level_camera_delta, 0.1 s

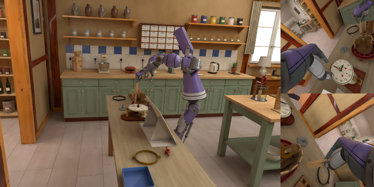R -3 510 2269, -23 93 27, -88 -8 -46, 0, tips 15 36 124, 16 54 126, 6 44 63, -10 42 56. L 88 406 1872, 0 100 0, 91 0 -41, 21, tips 15 -22 124, 15 -72 125, 6 -43 74, -10 -40 66. Base. Camera 779, 1 27 96, 100 -5 0

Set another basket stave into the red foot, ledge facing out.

R500479448500489500500t501513496i502487496m500501500r500500500 L500500500500500500501t500500500i500500500m500500500r500500499
